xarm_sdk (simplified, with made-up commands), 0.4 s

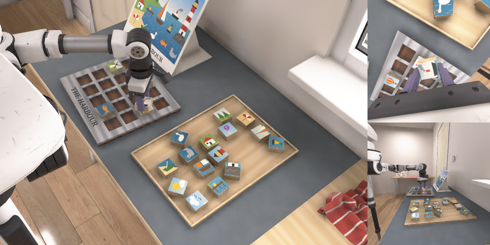R 620 114 88, 0 0 -100, -84 -54 0, 44. Base. Camera 100 -552 982, 47 44 -76, 71 -71 3
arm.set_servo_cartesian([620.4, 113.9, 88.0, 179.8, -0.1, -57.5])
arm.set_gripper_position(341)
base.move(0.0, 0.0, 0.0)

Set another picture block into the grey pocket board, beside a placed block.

arm.set_servo_cartesian([644.8, 172.0, 80.5, 180.1, 0.2, -93.9])
arm.set_gripper_position(263)
